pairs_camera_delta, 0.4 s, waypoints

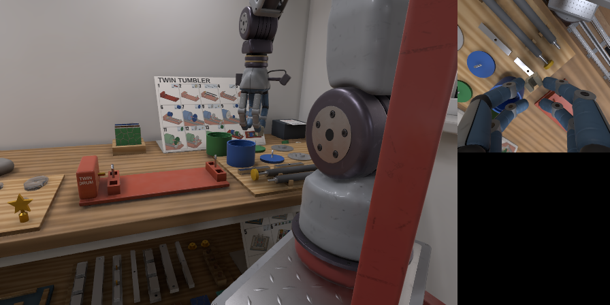R 68 -75 745, -2 96 28, -37 26 -89, 25, tips 18 -20 146, 18 21 147, -18 17 145, -18 -16 145. Base. Camera 290, 3 -96 -28

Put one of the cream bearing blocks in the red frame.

position x=-96 y=+54 z=-31 rotation rx=+0.1 ry=-8.4 rz=-2.0 grip=-15 thumb thumb_x=+0 thumb_y=+4 thumb_z=-1 index index_x=+0 index_y=-5 index_z=-1 middle middle_x=+0 middle_y=+1 middle_z=+1 ring ring_x=+0 ring_y=+0 ring_z=+0
